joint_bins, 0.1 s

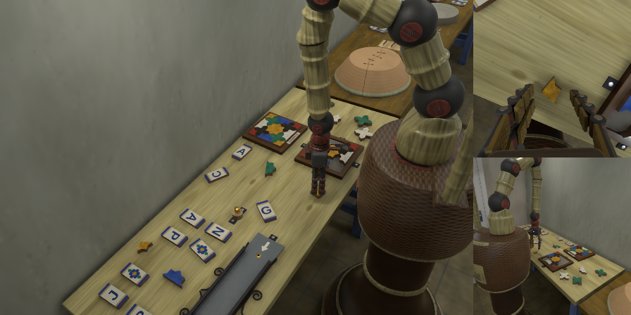R joints 3 27 32 128 5 -7 -17, 339 -18 904, -1 -1 -100, 16 -99 1, 59. Torso joints 391. Base. Camera 251 1015 1963, 26 -70 -67, -96 -28 -8

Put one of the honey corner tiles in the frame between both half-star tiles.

128 129 128 128 127 128 129 114 128 128 128 128
